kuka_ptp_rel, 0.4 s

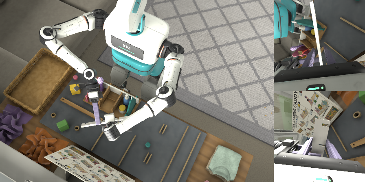R joints 103 30 -109 117 -145 43 -11, 535 45 185, 64 54 -54, -42 -35 -84, 59. L joints 107 19 -118 55 -33 93 -21, 498 99 177, -42 -35 -84, 64 54 -54, 40. Torso joints 289. Base. Camera 904 443 1583, -40 -20 -89, -49 87 3

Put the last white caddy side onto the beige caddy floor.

R: GRIP(47.1)
L: PTP_REL {A1 0.19, A2 0.00, A3 -0.07, A4 0.41, A5 -0.34, A6 -0.12, A7 -0.09}
L: GRIP(0.0)
